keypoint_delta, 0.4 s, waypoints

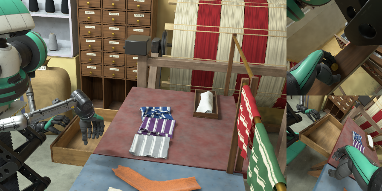R -197 635 1062, -1 100 -8, 19 8 98, 40, tips 15 19 125, 21 74 125, 4 74 125, -12 75 122, -28 77 109. L -374 799 1411, 92 23 -31, -15 95 27, 42, tips 15 -18 124, 21 -75 125, 4 -74 125, -13 -75 121, -27 -78 109. Base. Camera 1513, 1 39 92, 100 -3 0

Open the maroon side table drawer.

R500500499499500498502500506t500499500i500501500m500501500r500501500l500501500 L500499512499505502500497499t500500500i500500500m500497501r500498500l500500500 B500500500
